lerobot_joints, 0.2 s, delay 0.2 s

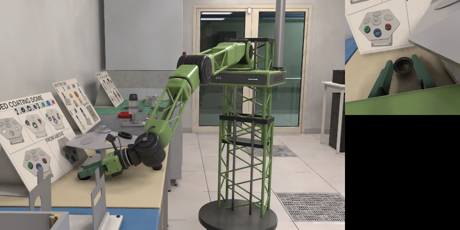R joints -8 92 36 -88 60 -56, 1247 -54 22, 49 -81 -33, -85 -52 0, 46. Torso joints 895. Base. Camera 2095 844 417, -83 -53 -16, -54 84 0
{"j1.pos": -7.5, "j2.pos": 92.5, "j3.pos": 35.6, "j4.pos": -88.2, "j5.pos": 59.7, "j6.pos": -56.5, "grip.pos": 44, "t1.pos": 894.9, "forward.pos": 0.0, "left.pos": 0.0, "turn_left.pos": 0.0}

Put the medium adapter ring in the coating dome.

{"j1.pos": -9.5, "j2.pos": 89.6, "j3.pos": 42.3, "j4.pos": -89.1, "j5.pos": 61.2, "j6.pos": -52.3, "grip.pos": 35, "t1.pos": 895.0, "forward.pos": 0.0, "left.pos": -0.1, "turn_left.pos": 0.0}
